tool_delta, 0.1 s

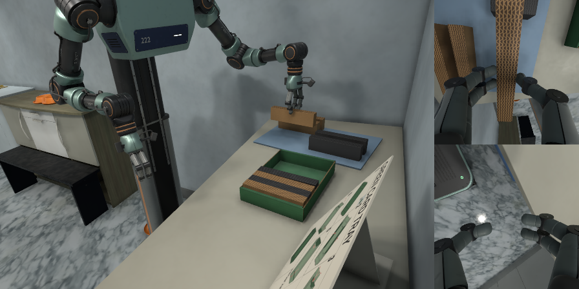R -273 440 725, 18 95 -25, 49 -30 -82, 40, tips 0 -29 130, 12 28 131, -12 28 131. L 290 394 1119, -2 100 -2, -65 -3 -76, 26, tips 0 22 145, 12 -22 146, -12 -21 146. Base. Camera 547, -4 43 90, 100 9 0

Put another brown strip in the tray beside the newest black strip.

R499501501500500500499t500500500i500500500m500500500 L526551504495498499485t500492498i500506499m500507498 B500500500
